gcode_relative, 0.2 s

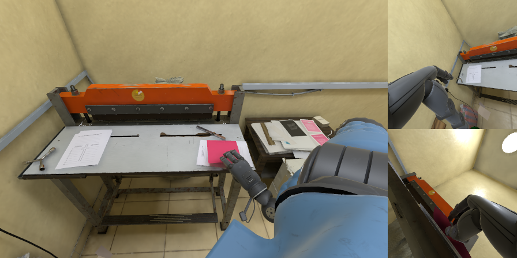R 342 -458 797, 83 -41 -38, 48 15 87, 12, tips 17 33 123, 25 62 126, 6 60 124, -14 60 121. L 461 -13 1258, 1 0 -100, -100 0 -1, 96, tips 17 13 122, 29 -106 123, 6 -107 125, -18 -107 121. Camera 139 -64 1308, 53 -56 -63, -72 -69 0

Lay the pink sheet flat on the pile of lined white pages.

T1 G91 G1 X0.0 Y0.0 Z0.0 A0.4 B0.4 C0.0 S14.0
T1 M100 (thumb) -0.2 -1.5 0.1
T1 M100 (index) -0.4 -2.3 -0.9
T1 M100 (middle) 0.0 1.9 0.1
T1 M100 (ring) 0.4 1.1 0.0
